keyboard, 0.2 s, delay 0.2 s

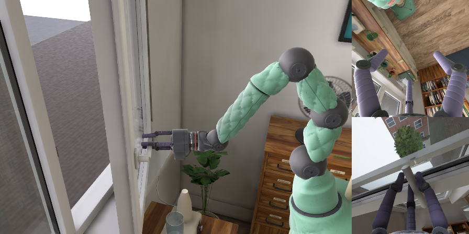R -101 635 876, -100 3 -1, 3 99 17, 30. L 472 459 404, 0 100 0, 94 0 -34, 102. Camera 2060, 0 52 85, 100 0 0

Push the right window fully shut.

R> a9 f1 k1 e1 x30
